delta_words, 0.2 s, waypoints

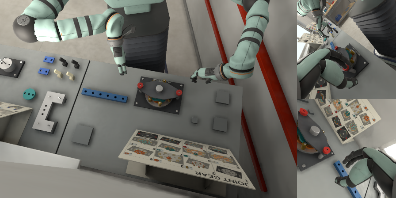R -133 781 452, 0 100 0, 9 0 -100, 35, tips 13 15 105, 20 64 105, 6 63 105. L 201 778 382, 0 100 0, 97 0 -23, 36, tips 12 -15 104, 20 -63 105, 5 -63 106. Base. Camera 924, -3 93 36, 100 3 0

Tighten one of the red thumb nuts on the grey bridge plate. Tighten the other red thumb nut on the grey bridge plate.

done
